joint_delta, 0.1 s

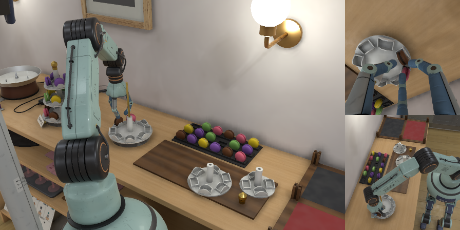R joints 55 36 85 7 55 6, 305 -466 939, -2 0 -100, 42 -91 -1, 31, tips 0 -23 147, 20 12 147, -21 12 147. Torso joints 263. Base. Camera -681 469 1656, 53 -70 -48, -80 -59 -1

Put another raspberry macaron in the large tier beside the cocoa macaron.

R530519452504524494500t500500500i500500500m500500500
